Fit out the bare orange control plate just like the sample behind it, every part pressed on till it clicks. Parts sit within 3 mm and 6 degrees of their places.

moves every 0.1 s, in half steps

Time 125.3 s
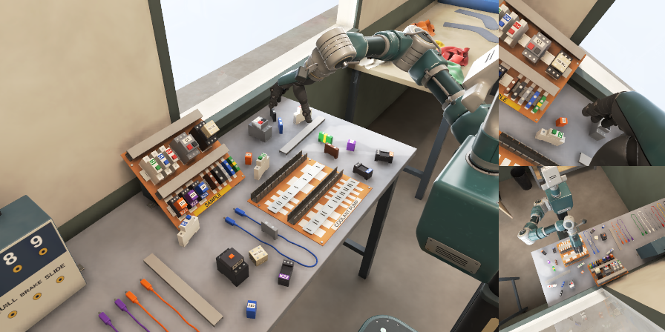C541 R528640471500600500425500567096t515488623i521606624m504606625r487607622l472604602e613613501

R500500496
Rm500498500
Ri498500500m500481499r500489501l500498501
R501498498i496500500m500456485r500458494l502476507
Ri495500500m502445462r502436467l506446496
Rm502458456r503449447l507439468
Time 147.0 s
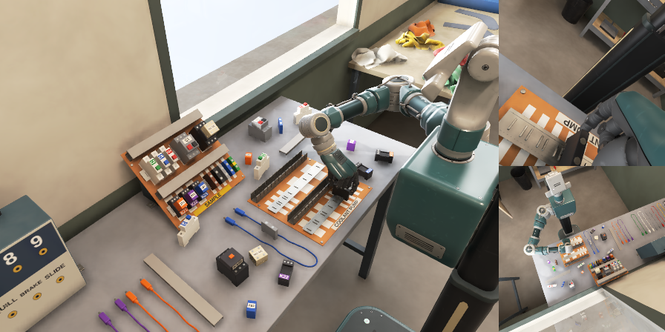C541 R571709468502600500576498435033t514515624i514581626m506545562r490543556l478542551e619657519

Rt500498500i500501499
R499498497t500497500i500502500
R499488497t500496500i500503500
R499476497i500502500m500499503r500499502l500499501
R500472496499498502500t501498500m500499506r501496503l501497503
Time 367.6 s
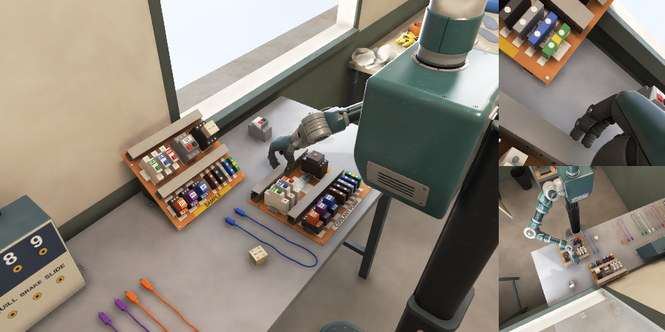C541 R526708492500600502424499565026t515524624i524565626m506566625r490541557l478541551e624633486

hold
R499500497
Rr500502499
R499498497
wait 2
R499496497
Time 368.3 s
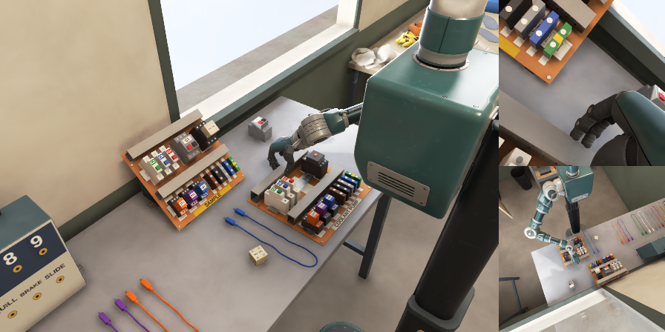C541 R526708492500600501424499565026t515524625i524565626m506566625r490543555l478542551e623633486

hold
hold
R499500497498500499500e500506504
R495500502494500493500
R491502509491502487500
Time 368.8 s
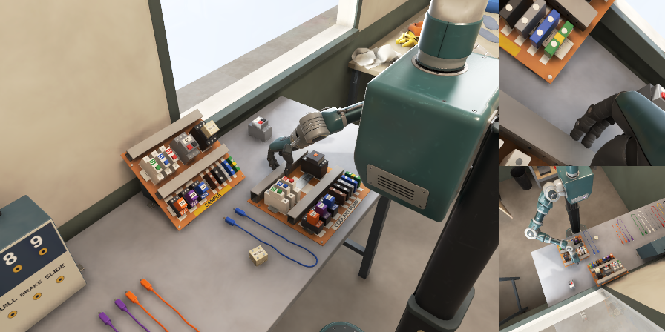C541 R526708492503600499425503566026t515524625i524565626m506565625r490543555l478542551e623634487

R492504507492502489500
R497508501
R503506495
R506502492
R506500492502500501500
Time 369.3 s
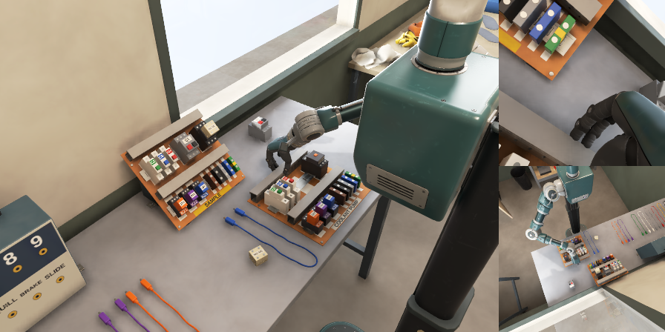C541 R526709492507600496425508566026t515524625i524565626m506565625r490543555l478542551e620634487

R505500494504500502500
R504504495506500505500i498491497
R503506495509500509500
R502506496507500508500
R499504497506500507500
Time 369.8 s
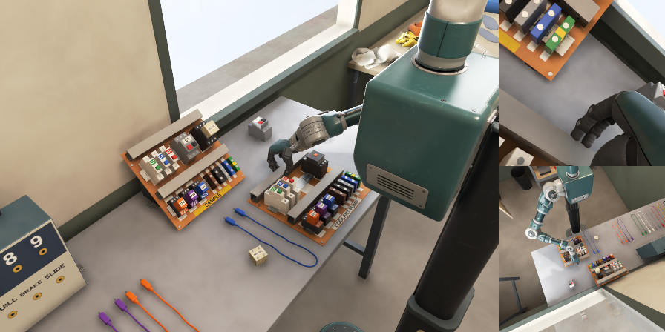C541 R526711492501600501425500566026t515524625i523565625m506565625r490543555l478542551e622636486

R499502497
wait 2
Rt502512497i499493498m500495498
Rt501504499i500498499m500498499
Rt500499500i500501500m500501500
Rt500499500i500501500m500502500
Rt500498500i500502500m500502500
R501498498t500498500i500503500m500503500
R501488498t500497500i500504500m500503500
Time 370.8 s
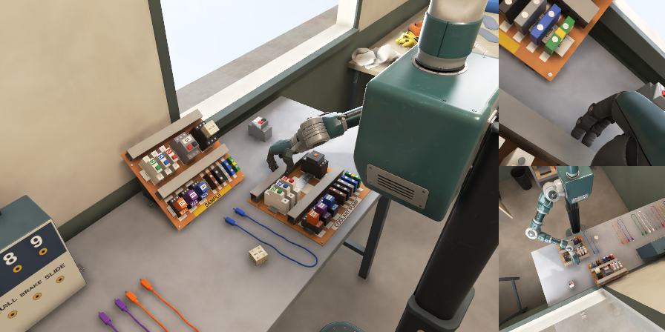C541 R526711492500600502425499566031t515521625i524568625m506568625r490543555l478542551e623636485

R501480498t500499500i500504500m500504500r500499502l500499501
R502478496498498499500t500501500r500496504l501498505
R504482495r500499505l500499504
R504490497498498499500r500499503l501498504
Rr500500506l500499504
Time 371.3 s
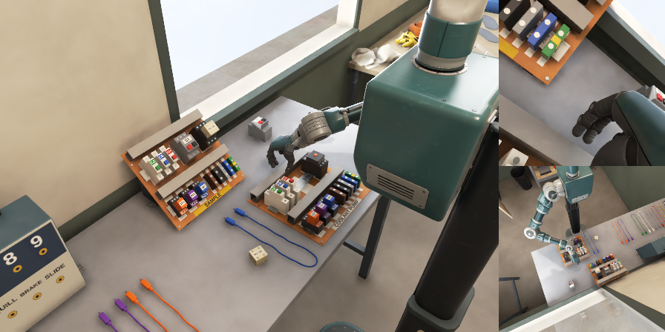C541 R526707492500600501424500565035t515521625i524571625m506572625r490541560l478540555e624634486

R501498498l501499504
hold
Rt500503500i500498500m500498500r500500502l500500502
Rt500509500i500492500m500492500l500500501
Rt500513500i500488500m500488500
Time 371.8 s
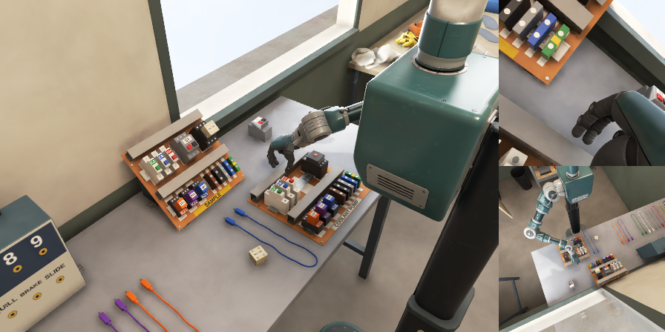C541 R527707492500600501424500565030t515524625i524569625m506569625r490540566l478539559e624634487

Rt500512500i500488500m500488500
Rt500503499i500499499m500499499
Rt500508498i499496499m500497499r500500498l500500499
Rt500501500i500499500m500499500r499500500l501500500
Rt500504499i500496500m500496500
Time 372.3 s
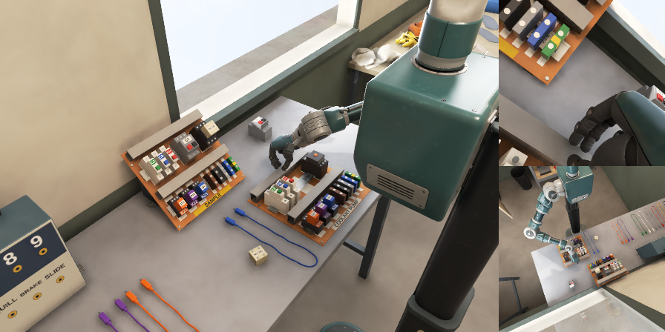C541 R527707492500600501424500565007t515537624i523559625m506559625r490540565l479539559e624634487

Rt501507498i500496499m500496499r500500498l501501498
Rt500500501i500499500m500499500r500500501l500500501
Rt500500501r500500501l500500501
Rt500504499i499498500m500498500r500500499l500500499
Rt500498501i500500501m500500501r500500501l501500500
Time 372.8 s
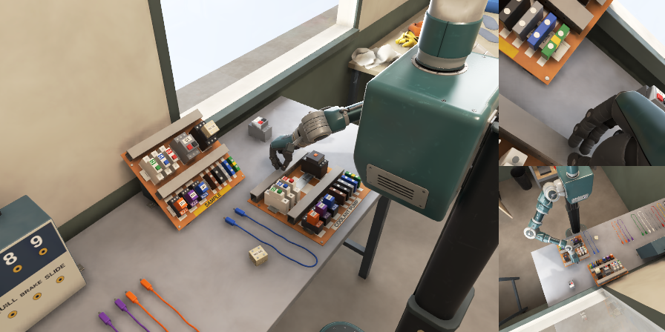C541 R527707492500600501424500565002t516540624i523556625m506557625r490540565l479539559e624634487

R501504498l501500500
R501508498l500500501
R502510496t500498500
R504510495
R504512495
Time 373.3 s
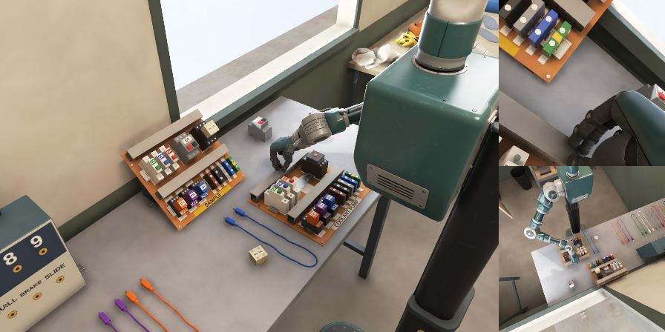C541 R527708492500600501424500565004t515537624i524557626m506557626r490540566l478539560e624634486

R506516496501500498500
R507520494i500500499
R509524495t500499500
R509528495
R506534496
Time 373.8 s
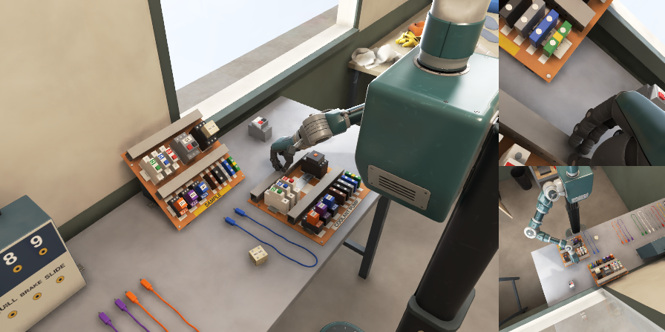C541 R527708492500600502424499565004t515538623i523557625m506557625r490540566l478539560e624634486

R506538496t500499500m500499499
R506540496t501505499i500498500m500497499r500500498l500500499
R497502501500500500500t501510497i499495498m500494497r500500497l501500497
Rt501512496i499494498
Rt501509497m500496498r500500497l501501497
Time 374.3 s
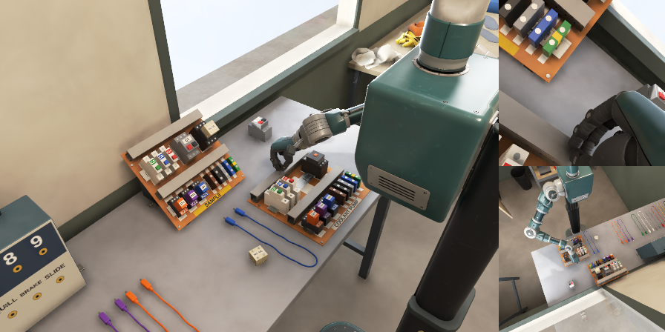C541 R527709493499600501424499565000t516544621i523554624m506553623r490540564l479539557e624635486

Rr500500497l501501497
hold
R500500496r500500497l500500498
Rt499490503i501506502m500507503r500500504l500499504
R498490504t499484503i501512502m500512503r500500505
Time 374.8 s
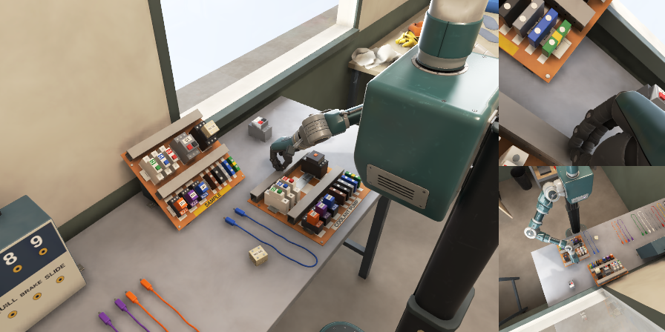C541 R527709492499600502424498565000t515544622i523553624m506553623r490540561l479540555e624635486

R495476515t500480503i502521502m500517502
R487448545t500478501i500521500m500518500l500500502
R479422576501498498500t500481500i500517500m500517500r500500501
R473420603t500488500i499509500
R470438614498498499500
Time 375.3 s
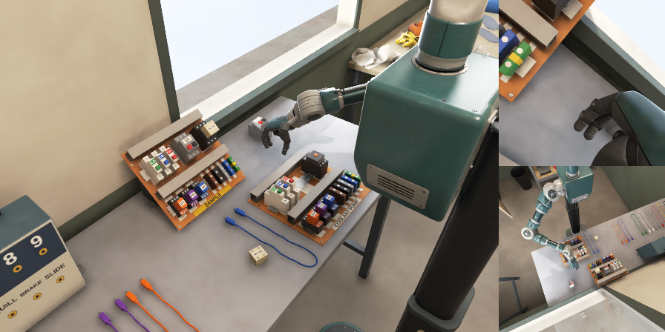C541 R523695507500600502423499564050t515514625i524580626m506579625r490540566l479539559e622627491

R471464621t500498500
R469484620e452480522
R470498619501498498500
R469500616
R473506603
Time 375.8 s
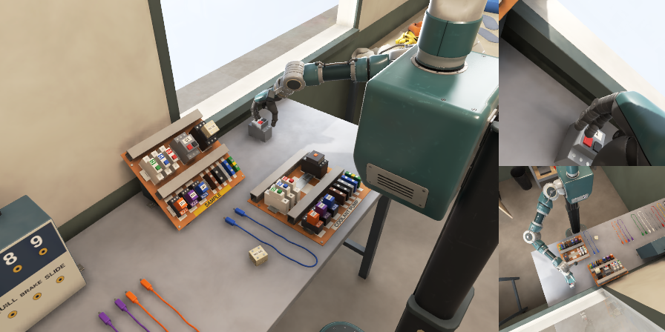C541 R515691539502600500422501563053t515513625i523581626m506580625r490540566l479539559e609623497

R480514584
R488518554
R494514526
R498508508
hold
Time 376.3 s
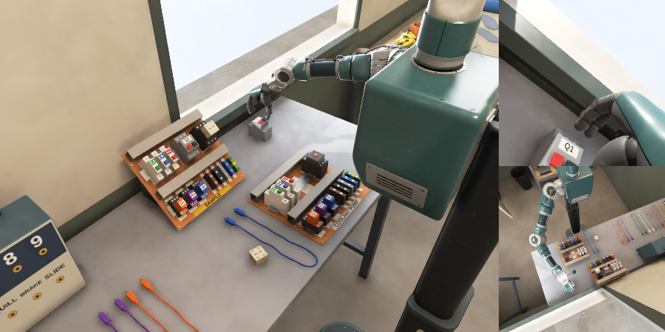C541 R512695553501600500422501563053t515513625i523581626m506581625r490540566l479539559e598624497

R500500496500500500500
hold
R500498496
hold
R499502497
R499506497
